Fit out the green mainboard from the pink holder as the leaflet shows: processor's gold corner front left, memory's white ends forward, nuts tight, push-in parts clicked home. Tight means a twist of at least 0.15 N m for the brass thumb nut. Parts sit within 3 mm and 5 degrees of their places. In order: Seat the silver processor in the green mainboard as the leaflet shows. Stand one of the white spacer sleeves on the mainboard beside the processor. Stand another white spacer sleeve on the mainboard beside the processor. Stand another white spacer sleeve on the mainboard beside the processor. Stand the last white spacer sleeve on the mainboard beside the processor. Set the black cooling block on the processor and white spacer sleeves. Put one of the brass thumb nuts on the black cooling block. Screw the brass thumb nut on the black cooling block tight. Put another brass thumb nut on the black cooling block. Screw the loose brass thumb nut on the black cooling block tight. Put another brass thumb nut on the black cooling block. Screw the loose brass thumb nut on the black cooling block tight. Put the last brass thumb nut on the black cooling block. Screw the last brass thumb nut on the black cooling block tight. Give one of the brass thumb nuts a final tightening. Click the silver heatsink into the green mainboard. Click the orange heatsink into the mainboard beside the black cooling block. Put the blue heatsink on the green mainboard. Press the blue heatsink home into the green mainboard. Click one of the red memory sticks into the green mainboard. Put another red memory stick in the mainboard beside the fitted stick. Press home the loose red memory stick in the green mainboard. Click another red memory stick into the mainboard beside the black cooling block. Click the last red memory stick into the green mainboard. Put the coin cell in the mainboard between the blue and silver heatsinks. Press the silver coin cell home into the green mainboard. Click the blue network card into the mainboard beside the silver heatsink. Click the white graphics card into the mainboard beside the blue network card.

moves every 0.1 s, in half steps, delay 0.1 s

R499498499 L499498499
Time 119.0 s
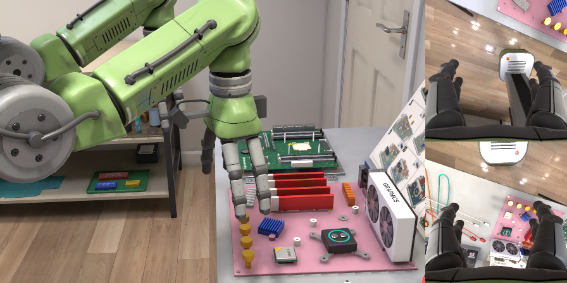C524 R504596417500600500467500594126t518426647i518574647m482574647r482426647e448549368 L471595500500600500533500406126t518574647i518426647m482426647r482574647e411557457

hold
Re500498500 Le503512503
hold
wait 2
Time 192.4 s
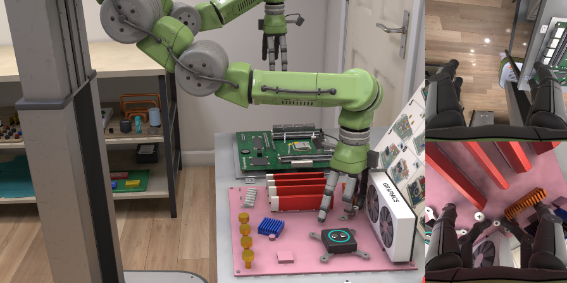C524 R566645481498600501564500577126t518421645i518574647m482516647r482484647e492570493 L544607632500600500506500400126t518574647i518426647m482426647r482574647e475567607

hold
Rm500496499r500506499
Rm500493498r500508497
Rm500492498r500510497
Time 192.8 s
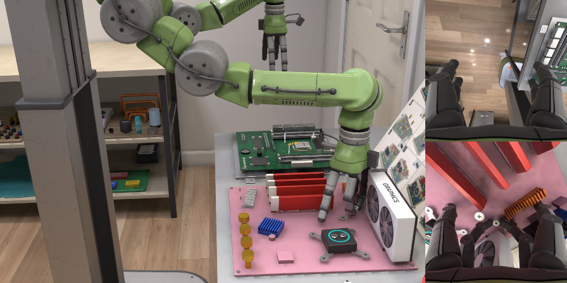C524 R566645481498600501564500577126t518421646i518574647m482513647r482487648e492570493 L544607632500600500506500400126t518574647i518426647m482426647r482574647e475567607

Rm500491497r500510496
Rm500490496
hold
hold
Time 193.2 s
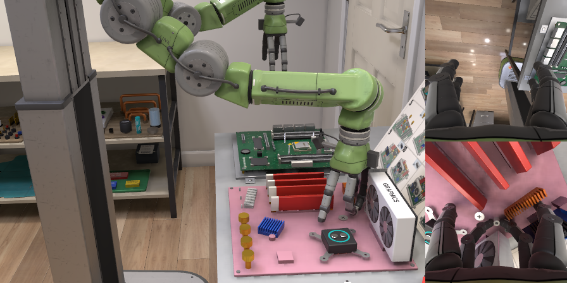C524 R566645481498600501564500577126t518421646i518574647m482512648r482489647e492570493 L544607632500600500506500400126t518574647i518426647m482426647r482574647e475567607

R499486499
R499472499
R499454501
R494446508
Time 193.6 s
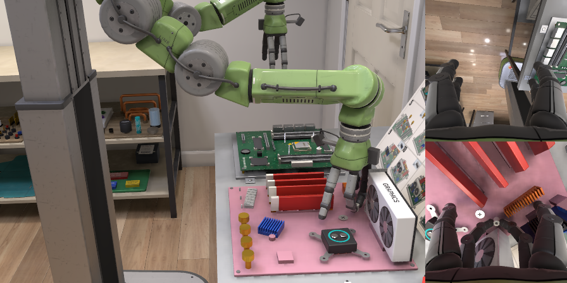C524 R567642481499600501564500577126t518421646i518574647m482512648r482489647e492570493 L544607632500600500506500400126t518574647i518426647m482426647r482574647e475567607

R489446529500506500500
R478456556500514500500
R467470582501522501500
R462480600501528501500
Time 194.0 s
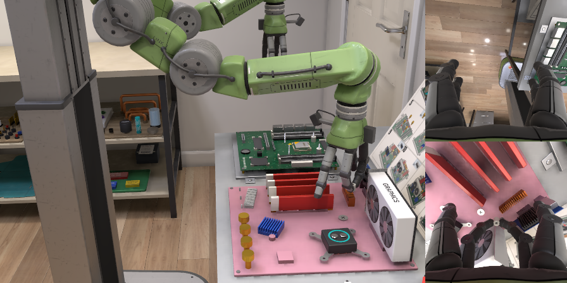C524 R565632487499600501567500574126t518421646i518574647m482512648r482489647e488570495 L544607632500600500506500400126t518574647i518426647m482426647r482574647e475567607

R460490610501532501500
R460494610501534501500
R460496610501536501500
R460496610500538500500
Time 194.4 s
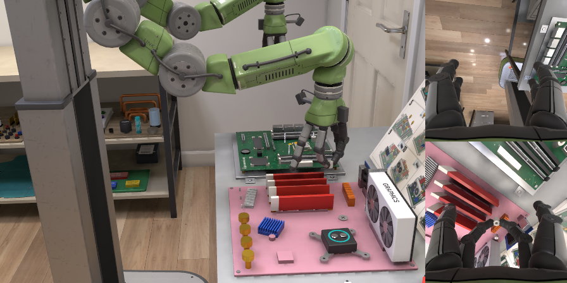C524 R557629508499600501582500558126t518421646i518574647m482512648r482489647e481574503 L544607632500600500506500400126t518574647i518426647m482426647r482574647e475567607

R460496610500538500500
R460496607503536500500
R462496603503532500500
R463498596501526501500
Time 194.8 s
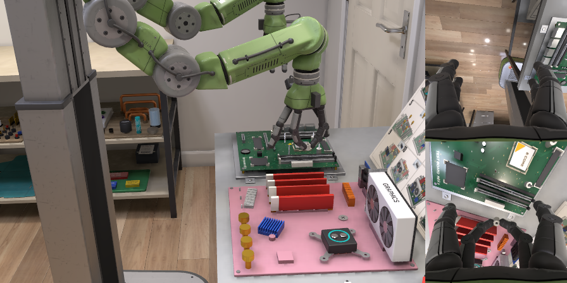C524 R550628531500600501594500534126t518421646i518574647m482512648r482489647e476576509 L544607632500600500506500400126t518574647i518426647m482426647r482574647e475567607

R470504579501520501500
R478514558503514500500
R487520531
R493522510
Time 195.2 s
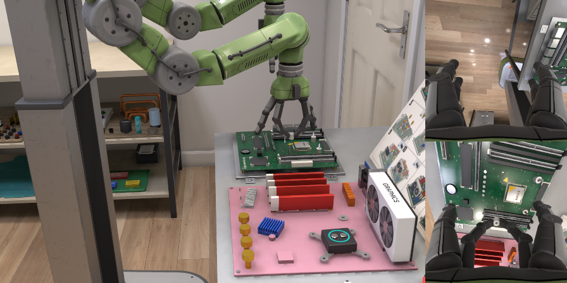C524 R544630549500600501598500519126t518421646i518574647m482512648r482489647e475576514 L544607632500600500506500400126t518574647i518426647m482426647r482574647e475567607

R497514500
hold
hold
hold
